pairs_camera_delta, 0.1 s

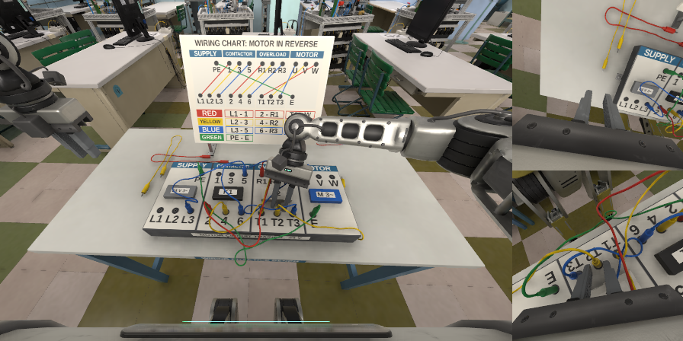R 63 93 464, -19 94 29, -94 -26 22, 21. L -399 -44 403, 0 65 76, 100 0 0, 21. Base. Head 0 50. Camera 496, 0 -64 -77

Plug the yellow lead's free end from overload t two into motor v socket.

R: position x=+8 y=-24 z=+0 rotation rx=+0.5 ry=+0.0 rz=+0.0 | L: position x=+0 y=+0 z=+0 | head pan=-0.1 tilt=-0.1
